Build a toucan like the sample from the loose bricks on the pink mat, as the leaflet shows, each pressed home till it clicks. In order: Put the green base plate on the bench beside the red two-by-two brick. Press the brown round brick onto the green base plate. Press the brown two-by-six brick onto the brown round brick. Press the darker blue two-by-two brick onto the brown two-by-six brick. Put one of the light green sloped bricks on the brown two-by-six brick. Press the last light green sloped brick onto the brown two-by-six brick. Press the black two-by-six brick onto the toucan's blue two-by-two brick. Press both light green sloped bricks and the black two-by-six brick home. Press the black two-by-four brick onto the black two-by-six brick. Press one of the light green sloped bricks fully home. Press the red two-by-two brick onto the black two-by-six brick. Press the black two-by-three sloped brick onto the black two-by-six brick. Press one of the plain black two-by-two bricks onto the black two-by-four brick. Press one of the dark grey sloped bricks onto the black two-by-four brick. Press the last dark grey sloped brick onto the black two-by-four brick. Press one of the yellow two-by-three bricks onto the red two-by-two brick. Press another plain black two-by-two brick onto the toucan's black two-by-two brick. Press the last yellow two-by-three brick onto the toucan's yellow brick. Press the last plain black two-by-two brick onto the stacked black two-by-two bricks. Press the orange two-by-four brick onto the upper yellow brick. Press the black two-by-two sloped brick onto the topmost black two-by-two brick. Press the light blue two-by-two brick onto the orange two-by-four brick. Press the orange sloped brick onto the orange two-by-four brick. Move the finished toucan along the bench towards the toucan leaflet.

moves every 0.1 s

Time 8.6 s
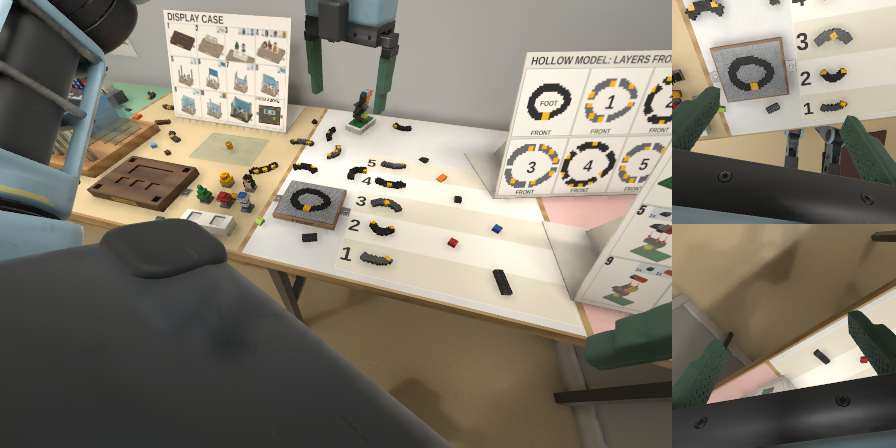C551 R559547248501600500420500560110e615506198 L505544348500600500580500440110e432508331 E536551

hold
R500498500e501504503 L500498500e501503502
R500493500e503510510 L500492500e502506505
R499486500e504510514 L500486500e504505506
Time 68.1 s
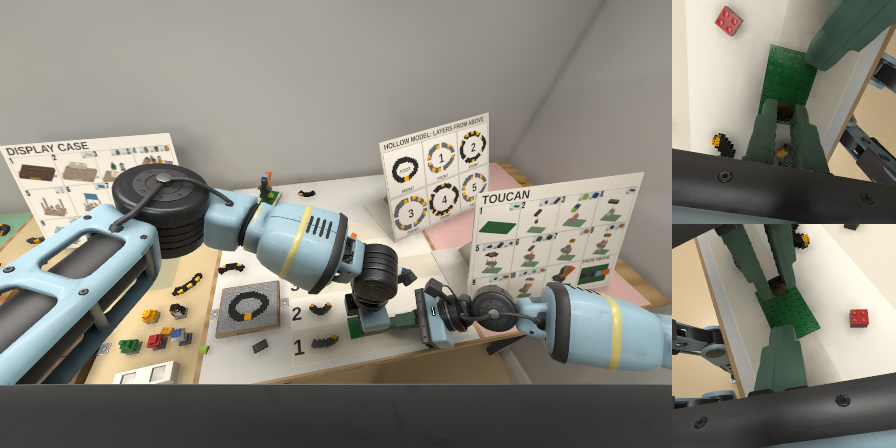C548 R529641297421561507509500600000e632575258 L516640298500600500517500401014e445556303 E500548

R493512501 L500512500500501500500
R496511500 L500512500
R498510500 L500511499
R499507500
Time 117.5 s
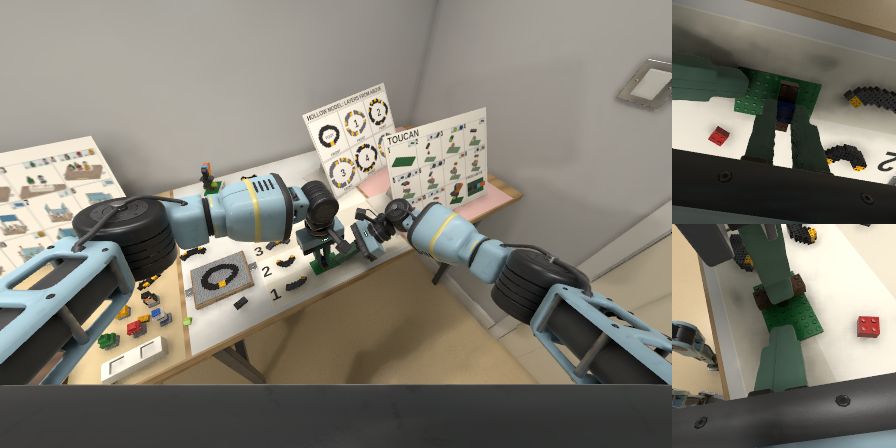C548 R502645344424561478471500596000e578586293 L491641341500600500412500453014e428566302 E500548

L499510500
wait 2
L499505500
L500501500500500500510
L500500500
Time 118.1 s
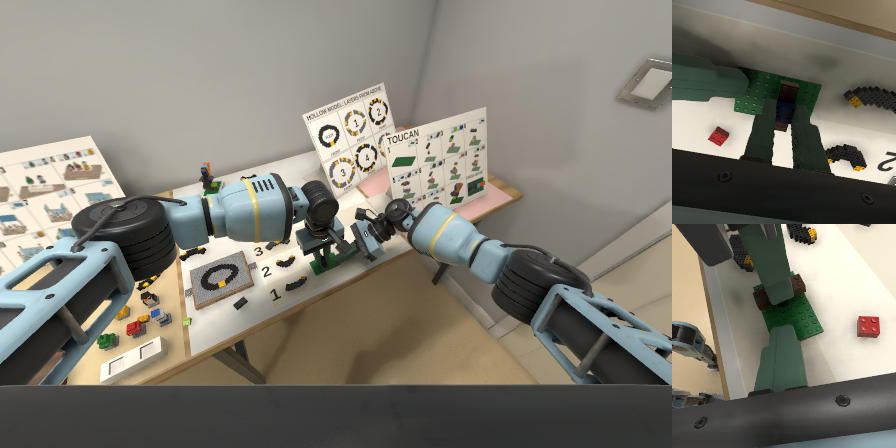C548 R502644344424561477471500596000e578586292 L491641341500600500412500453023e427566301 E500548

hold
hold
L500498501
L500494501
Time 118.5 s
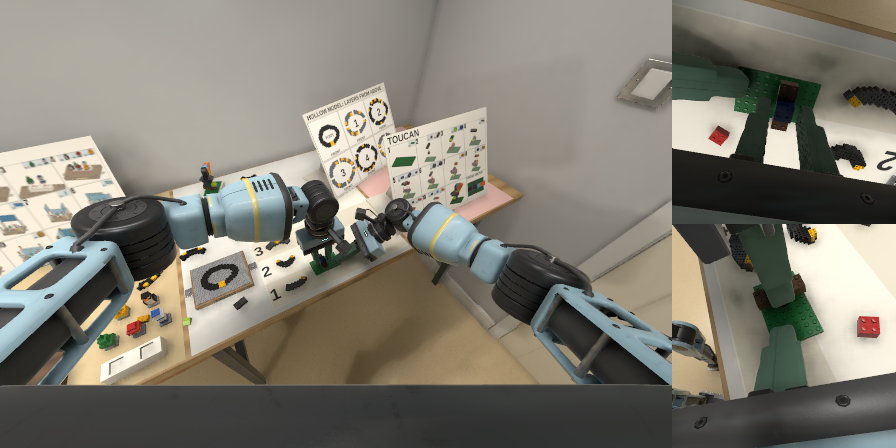C548 R502644344424561477471500596000e578586292 L491640341500600500412500453024e427566301 E500548

L500488501
L500477500
L497468499500501500506
L486464494500503500500
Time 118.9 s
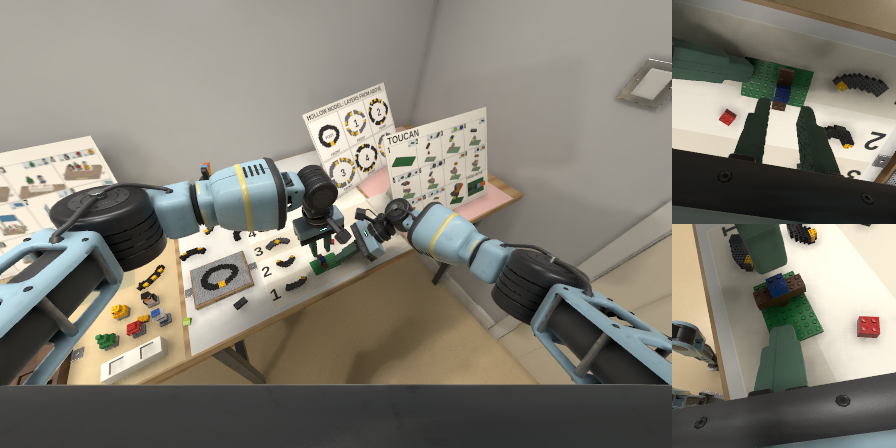C548 R502645344424561477471500596000e578586292 L490629340500600501411501454030e425562302 E500548

L473466486499504500500e466478497
L461476480499504500500
L454486477499505500500
L452494476499505500500
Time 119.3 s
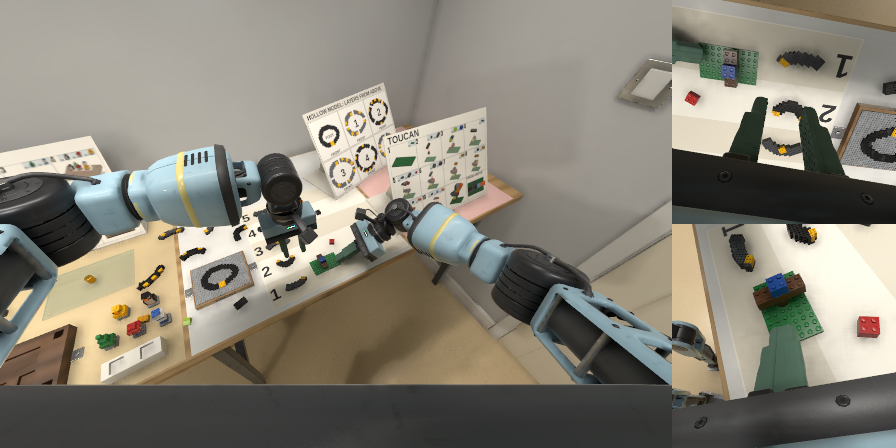C548 R502645344424561477471500596000e578586292 L473619332500600500408501460030e407555298 E500548

L452498475499504500500
L451501474499504500500
L451501475499504500500e456494471
L451501475499505501500
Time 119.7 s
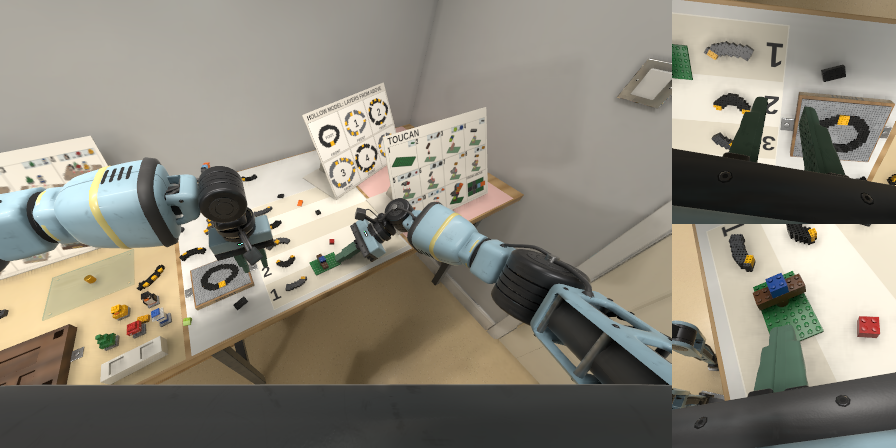C548 R502644344424561477471500596000e578586292 L452619321500600500406501466030e386553287 E500548

L452501475500505501500
L452501475500504500500
L451501475499504500500
L451504475499504500500
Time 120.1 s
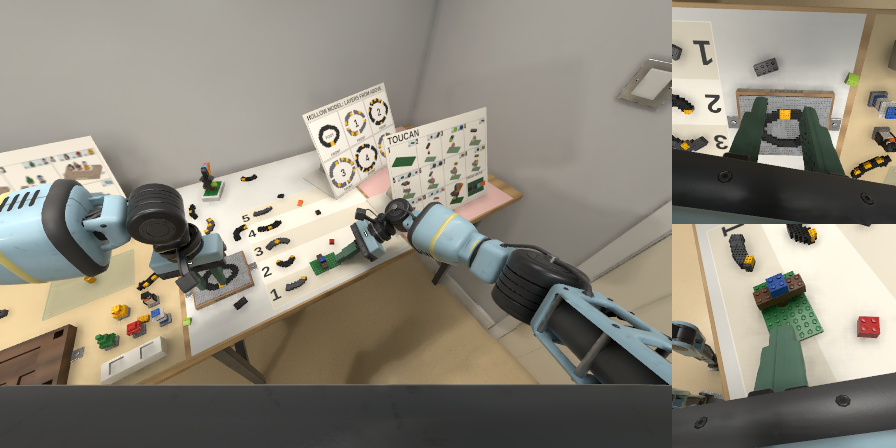C548 R502644344424561477471500596000e578586292 L431619310500600500404500472030e369552269 E500548

L453508476499504500500
L456516478499505500500
L461523480500505500500
L475527487500503500500
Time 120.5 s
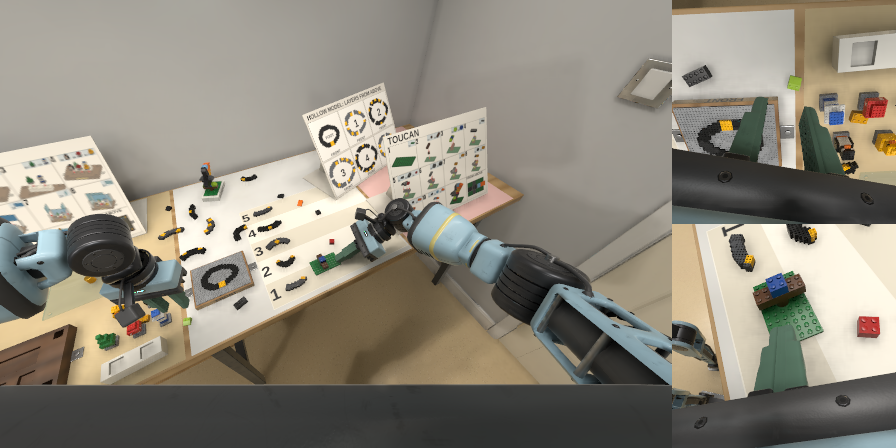C548 R502644344424561477471500596000e578586292 L413627301501600500402501479030e359552250 E500548

L489525494500502501500
L497515499
hold
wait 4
L500500502
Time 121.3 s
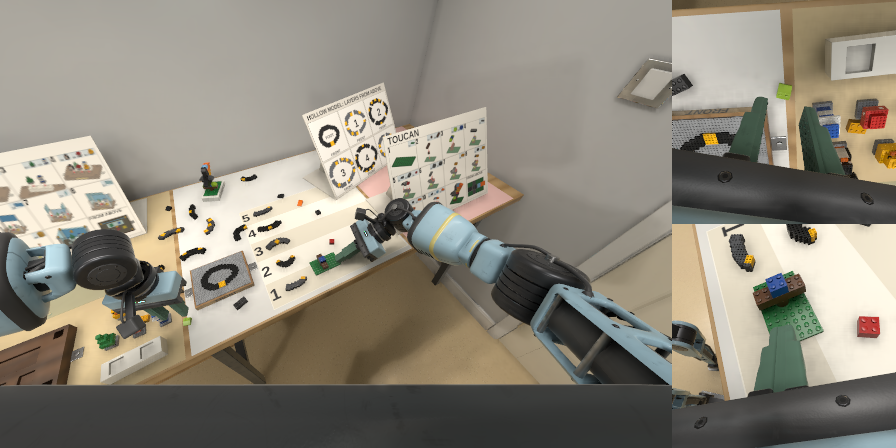C548 R502644344424561477471500596000e578586292 L412632300500600500402500480030e359553249 E500548

hold
hold
L500501501
hold
L500502500
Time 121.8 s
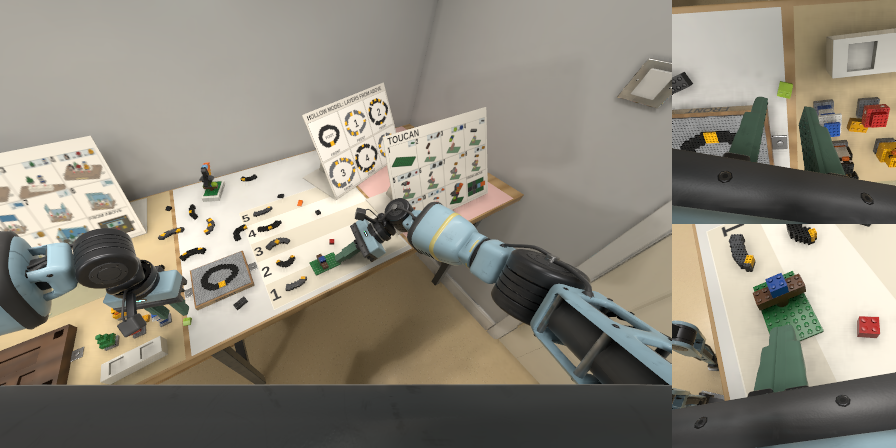C548 R502644344424561477471500596000e578586292 L412632300500600500402500480030e359553249 E500548

L500507500e500497502
L500513500e501500504
L499516500
L499518499
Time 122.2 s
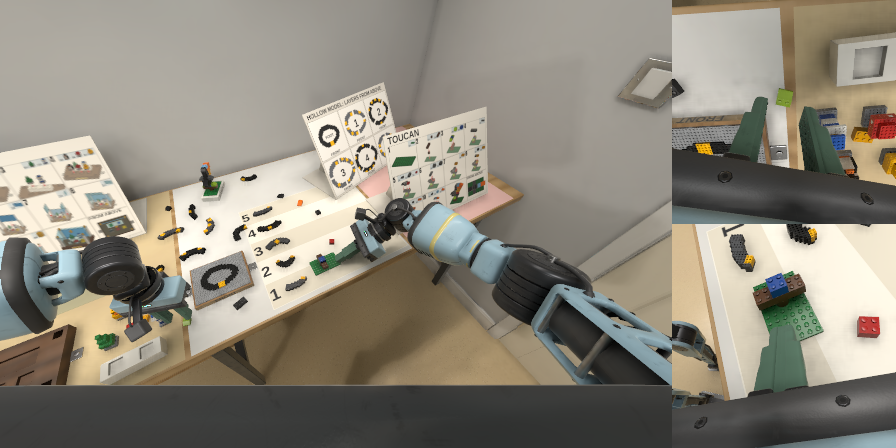C548 R502644343424561477471500596000e578586292 L411638300500600500402500480030e359554250 E500548

L499518500
L499518500
L500517499
L500515500
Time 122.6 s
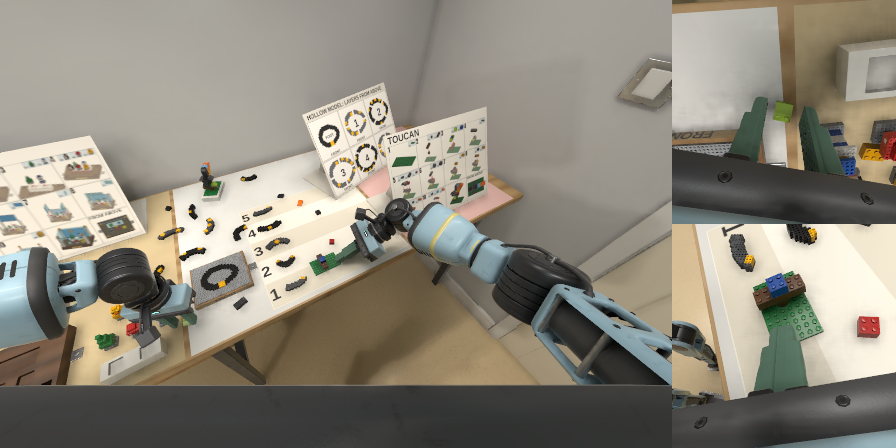C548 R502644344424561477471500596000e578586292 L411645300500600500402500480030e360556252 E500548

L500509500
hold
hold
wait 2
L500500501500500500470
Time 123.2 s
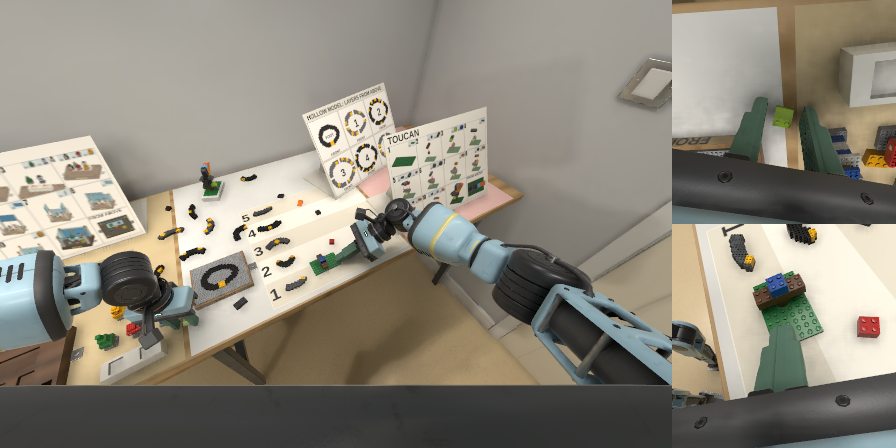C548 R502644344424561477471500596000e578586292 L411647300500600500402500480030e361557252 E500548

hold
hold
hold
L500492500
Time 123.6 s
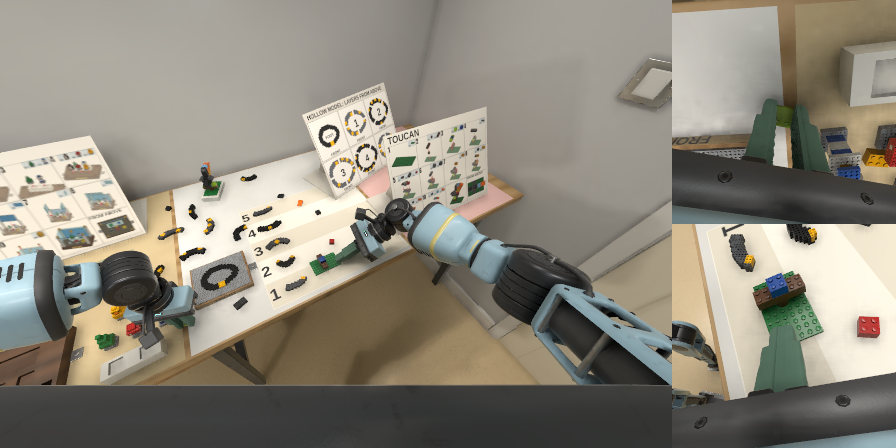C548 R502644344424561477471500596000e578586292 L411646300500600500402500480014e361557252 E500548

L500478500
L501463501
L502453502499498499500
L511454506499497499500
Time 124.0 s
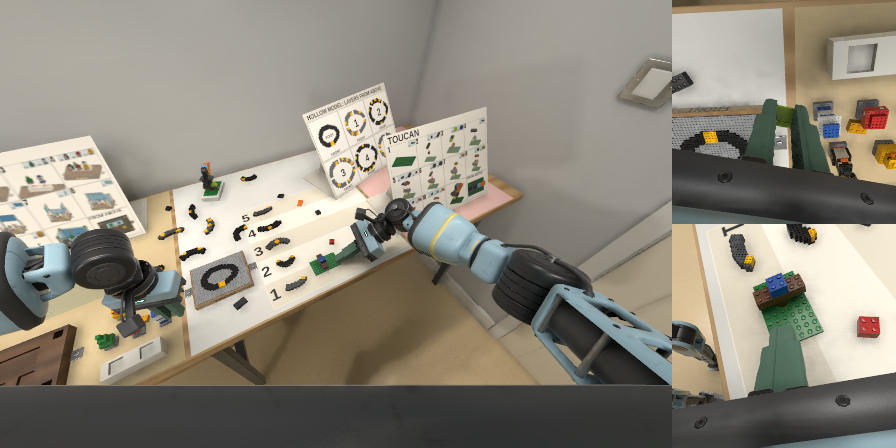C548 R502644344424561477471500596000e578586292 L412632300500600500402500479014e359553249 E500548

L527463512499496500500e508491522
L540475518499496501500
L546485522500496501500
L548494523500496500500
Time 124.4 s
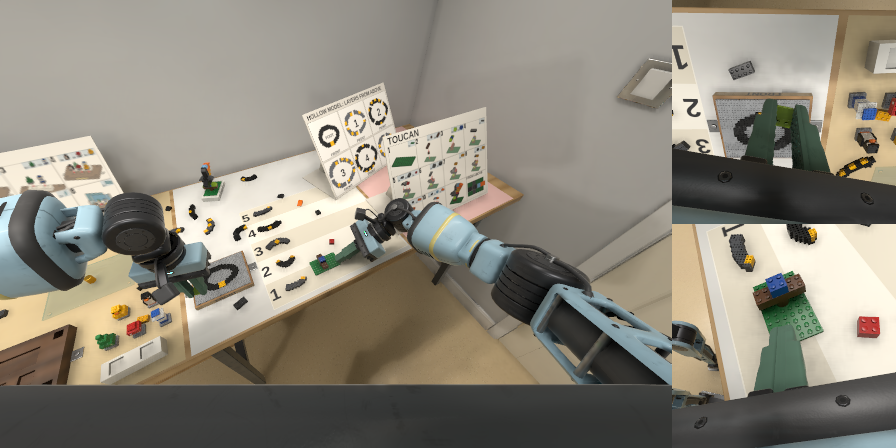C548 R502645344424561477471500596000e578586292 L429620308499600500404499472014e365551263 E500548

L549498523500496499500
L549500523500496499500e535502543
L549500523501496500500
L549500523501496500500
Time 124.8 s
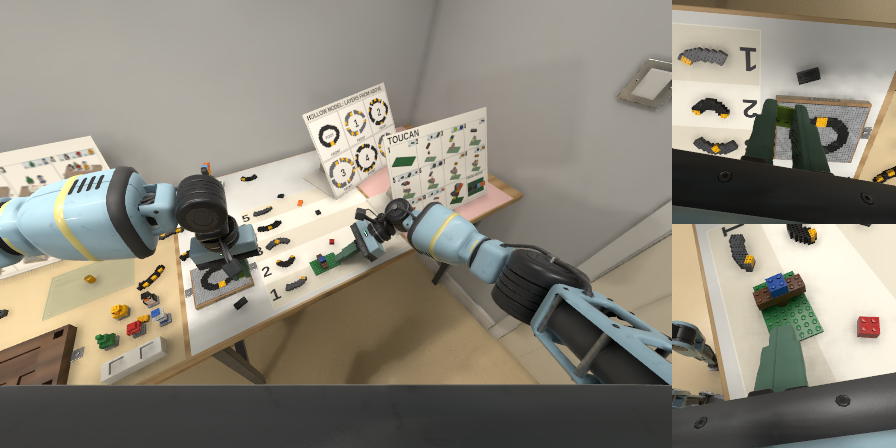C548 R502644344424561477471500596000e578586292 L451619318500600500406500467014e380552282 E500548

L549500522500496500500
L549500522500496500500
L549501523501496500500
L549503523501496499500e547502523
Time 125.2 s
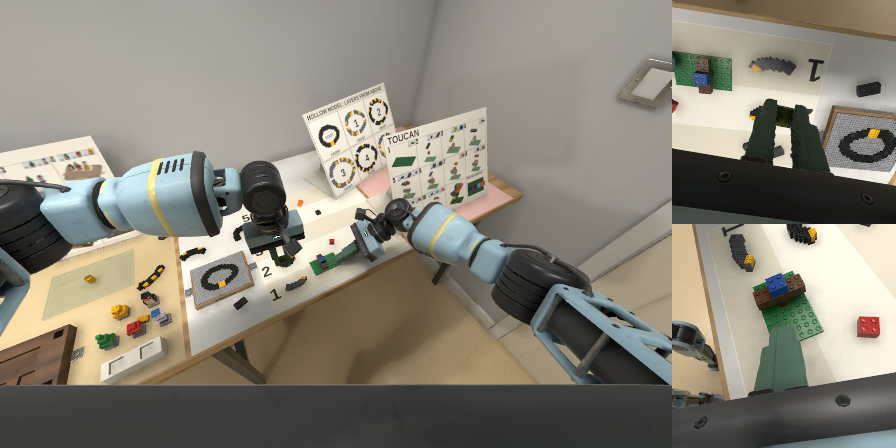C548 R502644344424561477471500596000e578586292 L472619327500600500408500461014e399555295 E500548

L549506522500496499500
L546512521500495500500
L542523519501496500500
L530528515501497500500
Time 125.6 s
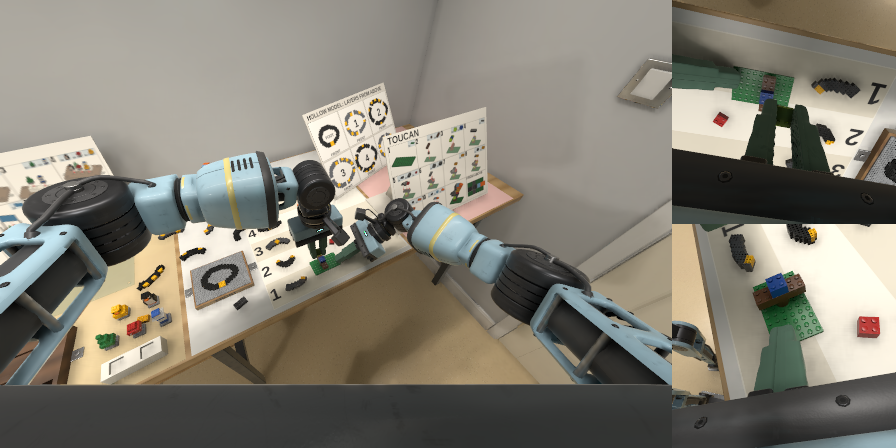C548 R502645344424561477471500596000e578586292 L491626335500600499411499455014e421558302 E500548

L515528508501497500500
L504520503
L500510501
hold
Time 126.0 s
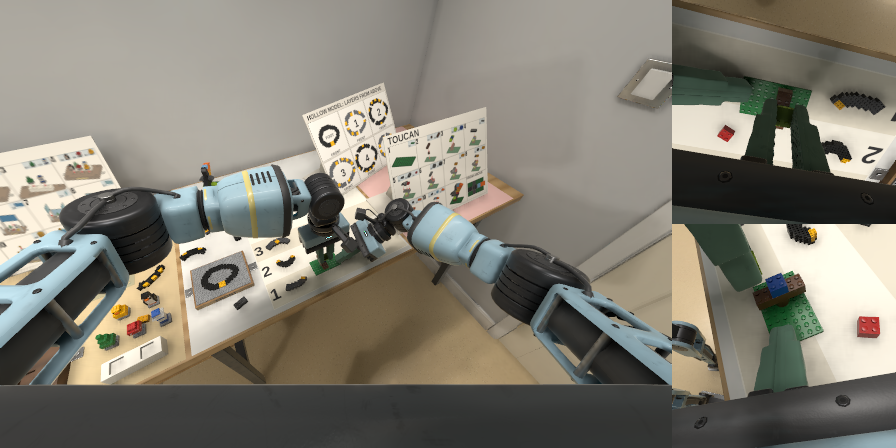C548 R502645344424561477471500596000e578586292 L494633337500600500412500453014e427563302 E500548

L499501500
hold
L499505500
L500512499
L500516498
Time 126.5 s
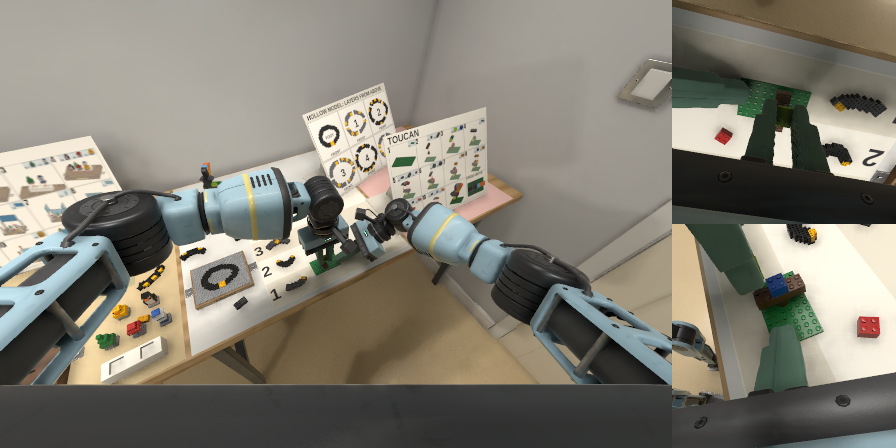C548 R502645344424561477471500596000e578586292 L494636337500600500412500453014e427565302 E500548

L500516499e502505499
L500512501500500499500
L500506501
hold
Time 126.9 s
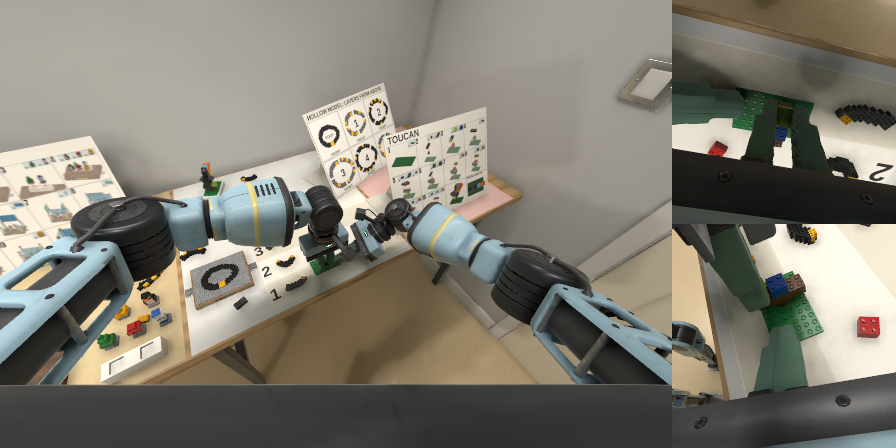C548 R502645344424561477471500596000e578586292 L494640336500600500412500453014e427566301 E500548

hold
hold
L500502502
L499503503
L500503503
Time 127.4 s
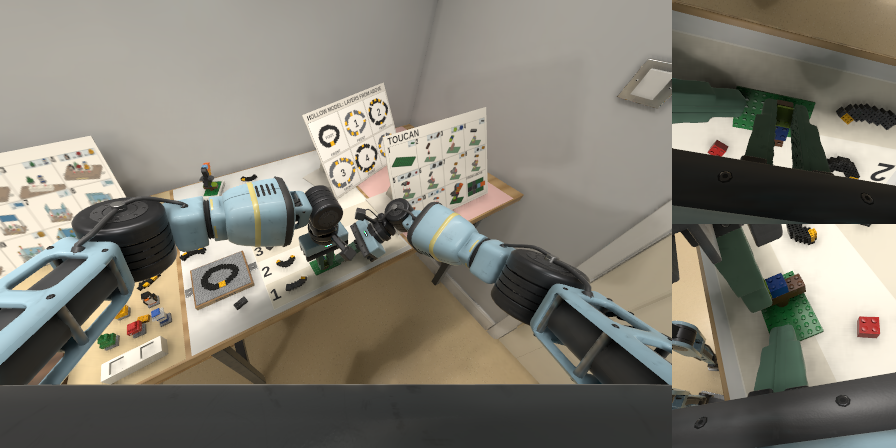C548 R502645344424561477471500596000e578586292 L494641337500600500412500453014e427567301 E500548

hold
L500502502
L499501501
hold
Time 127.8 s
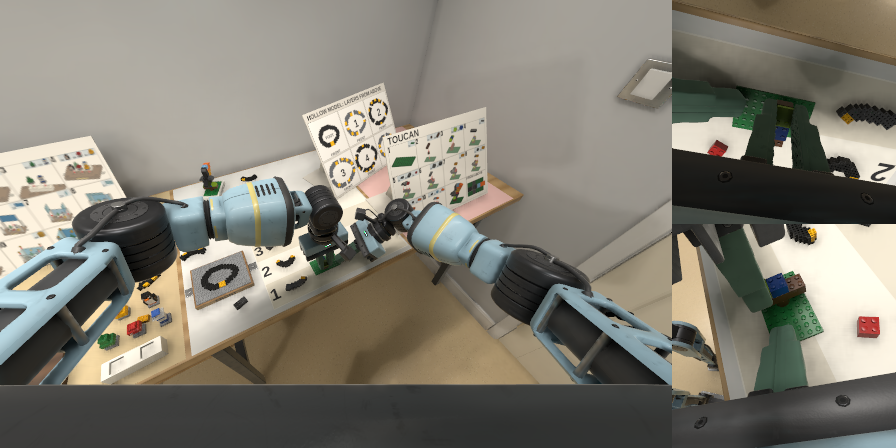C548 R502645344424561477471500596000e578586292 L493641337501600500412500453014e427567301 E500548

hold
L498501501
hold
L498501500
L497501500
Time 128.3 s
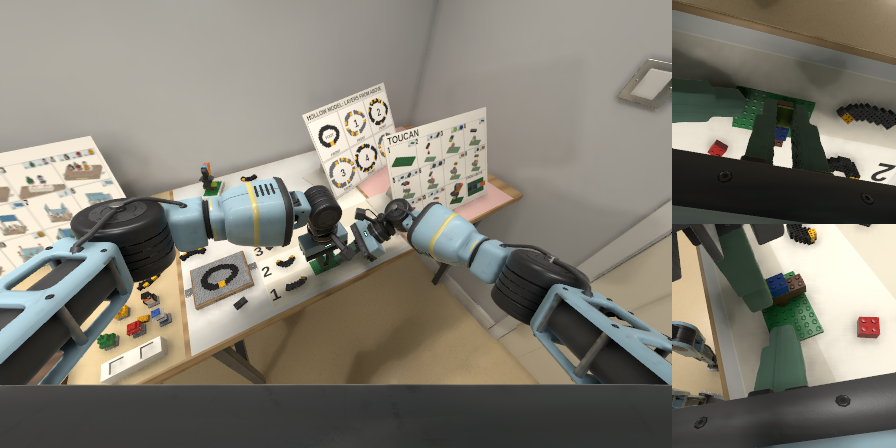C548 R502645344424561477471500596000e578586292 L493641337501600500412501453014e427567301 E500548

L498501500
L499502501
hold
hold
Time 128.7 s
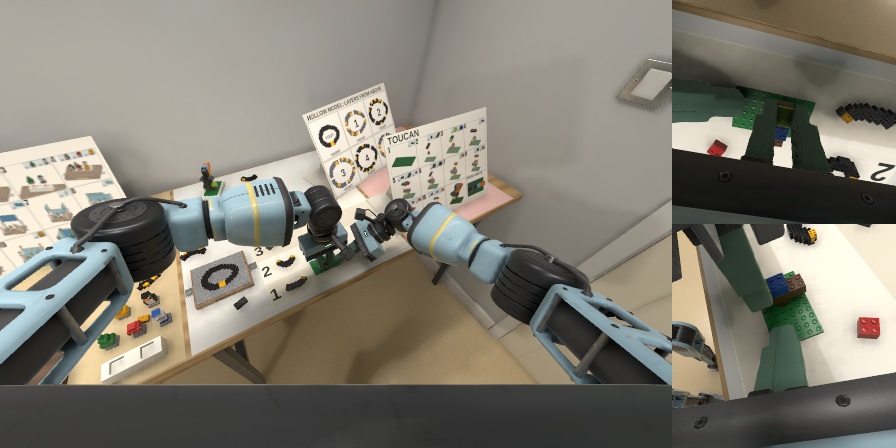C548 R502645344424561477471500596000e578586292 L493641337501600500412500453014e427567301 E500548

L500501501
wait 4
R501507500 L499502501500500499500
R501508500 L499503502501501498500
L499504502501501498500
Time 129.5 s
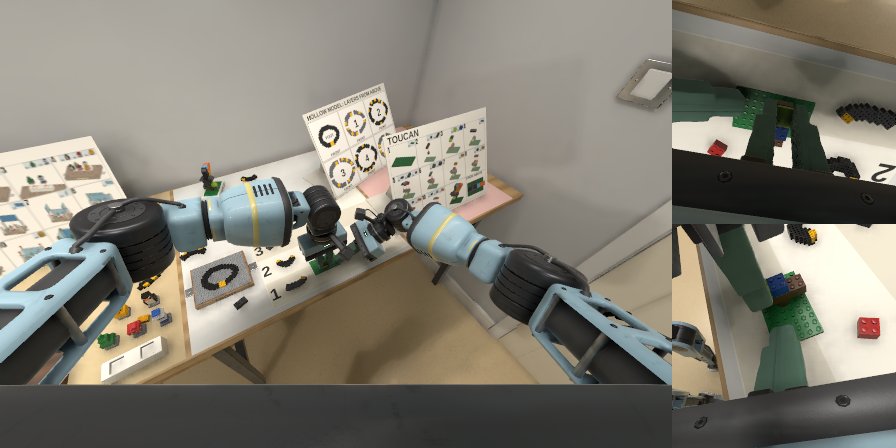C548 R502645344424560477471500596000e577586293 L493641337502600500411502454014e426567301 E500548

L499504502500501498500
hold
hold
R501511500 L498506502501500500500
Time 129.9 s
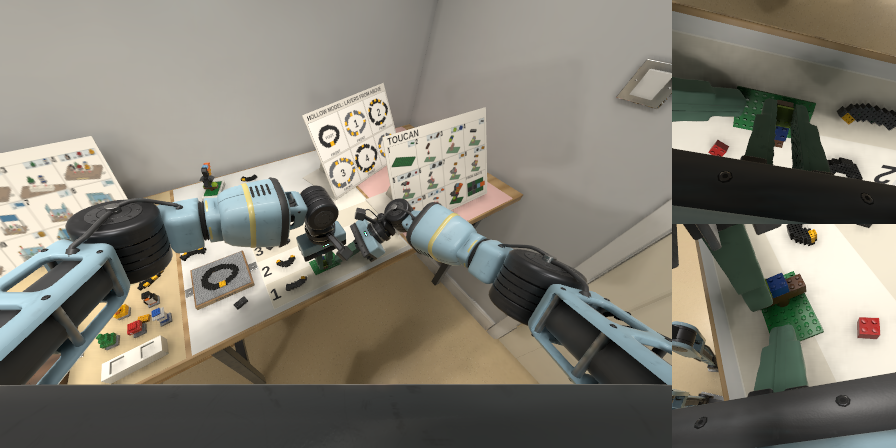C548 R502645344424560477471500596000e577586293 L493641337504600500411504454014e425567301 E500548

R501513500 L498507503
L497508503
L497508504500500501500
L497508504
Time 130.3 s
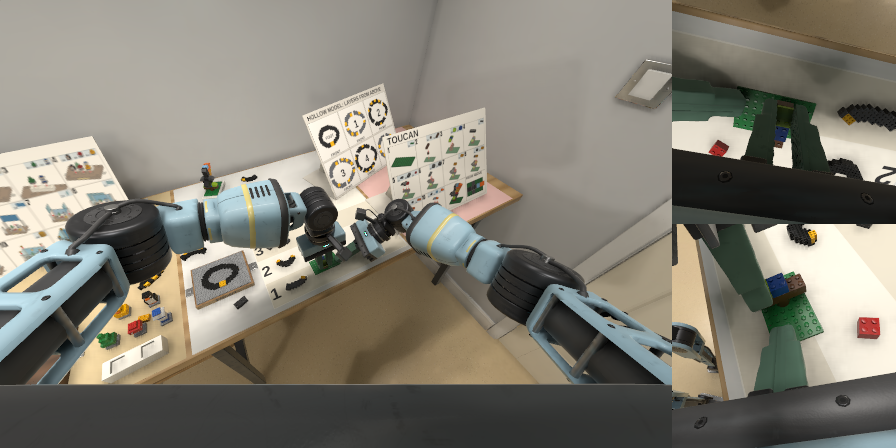C548 R502645345423560477471499596000e577587293 L493641338504600501411504454014e425568301 E500548

hold
hold
R501514500 L496509504501500501500
hold
R501515500 L496509505501500501500
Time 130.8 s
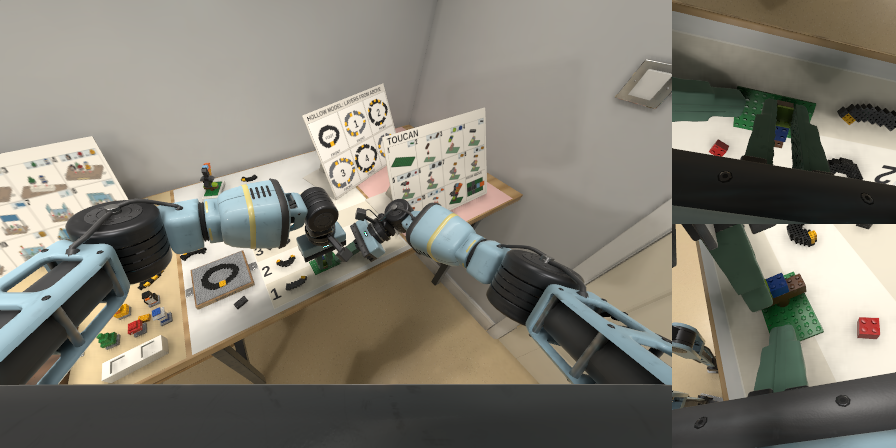C548 R502645345423559477471499596000e576587293 L493641338504600502411504455014e425568302 E500548

L495509505
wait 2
R501516499 L495510505
L495510505499499501500
R501517500 L495511506498499501500
